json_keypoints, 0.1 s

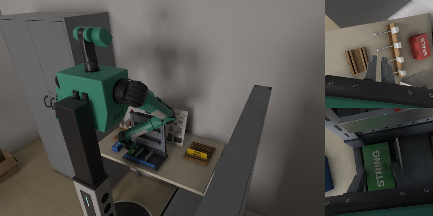R 331 25 63, 47 0 -88, -1 -100 0, 54. L 488 309 146, 32 22 -92, 90 -38 22, 11. Base. Camera -706 -856 1149, 76 44 -48, 49 -87 -4
{"right": {"points": [274.5, 25.5, 169.2, 330.9, 62.0, 63.1, 330.5, -12.0, 63.3]}, "left": {"points": [449.6, 283.0, 257.1, 501.7, 303.3, 149.8, 474.2, 314.9, 143.0]}, "base": [0.0, 0.0, 0.000]}

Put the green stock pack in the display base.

{"right": {"points": [274.3, 25.5, 168.9, 330.6, 61.5, 62.9, 330.2, -10.6, 62.7]}, "left": {"points": [450.4, 282.8, 256.9, 502.6, 303.0, 149.7, 475.3, 314.9, 143.0]}}
